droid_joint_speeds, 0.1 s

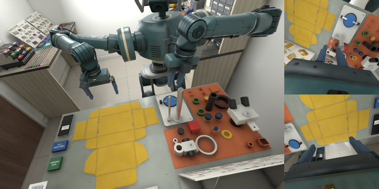R joints 1 109 15 123 -65 92 -144, 320 -358 246, 0 0 -100, 0 -100 0, 110. L joints 111 14 -83 92 -67 88 -90, 395 -49 295, -1 -21 -98, -14 97 -21, 30. Torso joints 404. Base. Camera 775 -187 667, -69 0 -73, 15 98 -14

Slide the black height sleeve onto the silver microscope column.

[-0.01, 0.00, 0.00, 0.01, 0.00, -0.01, 0.01, 0.00, -0.02, 1.10, 0.04, 0.90, 0.08, -0.35, 1.26, 0.61, 0.003, 0.000, 0.000, 0.00]
